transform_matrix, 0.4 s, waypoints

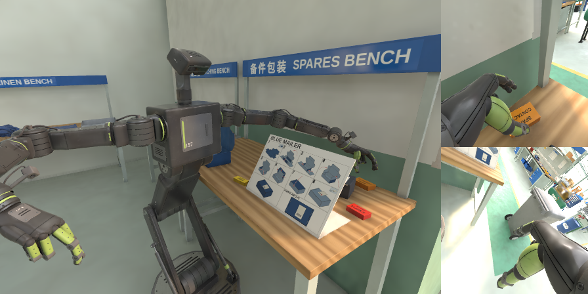R 276 -543 178, 6 5 -100, 76 64 8, 96, tips 15 -11 123, 23 100 126, 7 104 126, -10 40 66, -21 39 60. L 588 654 92, 43 -20 -88, -57 -82 -9, 78, tips 15 0 124, 24 -93 126, 6 -93 126, -10 -40 66, -21 -39 59. Base. Camera 806 -532 543, -69 65 -31, 69 72 -3
right matrix: -0.646 0.761 0.064 0.276 0.764 0.644 0.049 -0.543 -0.004 0.080 -0.997 0.178; gripper: 0.096; thumb: 0.015 -0.011 0.123; index: 0.023 0.100 0.126; middle: 0.007 0.104 0.126; ring: -0.010 0.040 0.066; little: -0.021 0.039 0.060
left matrix: 0.702 -0.569 0.428 0.588 -0.538 -0.818 -0.204 0.654 0.466 -0.087 -0.880 0.092; gripper: 0.078; thumb: 0.015 0.000 0.124; index: 0.024 -0.093 0.126; middle: 0.006 -0.093 0.126; ring: -0.010 -0.040 0.066; little: -0.021 -0.039 0.059
base: 0.000 0.000 0.000

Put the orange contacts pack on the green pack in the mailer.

right matrix: -0.646 0.761 0.064 0.276 0.764 0.644 0.049 -0.543 -0.004 0.080 -0.997 0.177; thumb: 0.015 -0.010 0.124; index: 0.024 0.104 0.125
left matrix: 0.765 -0.508 0.397 0.590 -0.476 -0.860 -0.183 0.653 0.434 -0.049 -0.900 0.020
